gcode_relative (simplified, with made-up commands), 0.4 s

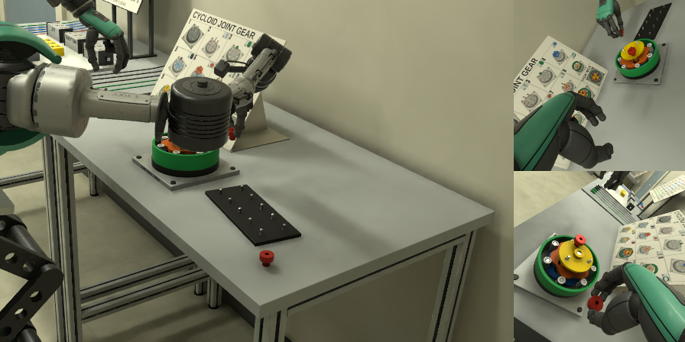R 557 -107 965, 1 0 -100, 7 100 0, 18, tips 15 29 125, 24 62 126, 6 62 125, -10 42 56, -22 42 51. L 431 262 1023, 0 0 -100, -74 67 0, 36, tips 15 -21 125, 24 -72 126, 6 -72 125, -10 -40 66, -21 -39 59. Base. Camera -217 -1182 1469, 56 71 -41, 80 -59 7

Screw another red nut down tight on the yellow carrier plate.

T1 G91 G1 X-28.5 Y66.5 Z20.6 A0.1 B0.1 C23.2 S3.4
T2 G91 G1 X0.0 Y0.0 Z0.0 A0.0 B0.0 C0.0 S36.4
